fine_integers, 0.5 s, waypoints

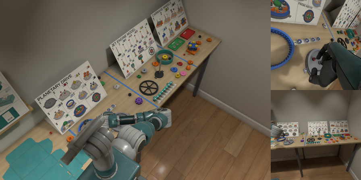R 355 -327 88, -8 -4 -100, 55 -83 -1, 15, tips 17 26 106, 17 68 107, 6 44 74, -10 40 66, -22 39 59. Base. Camera -192 163 1351, 35 -50 -79, -82 -57 0
35478,-32656,8766,29920,9067,-1310,1524,1690,2556,10622,1732,6803,10724,637,4357,7421,-965,4018,6560,-2171,3948,5904,0,0,0

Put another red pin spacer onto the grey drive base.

45968,-14937,8719,25402,16349,-2909,1545,1677,2543,10622,1728,6807,10712,638,4356,7365,-966,3995,6512,-2162,3981,5824,9,3,-1
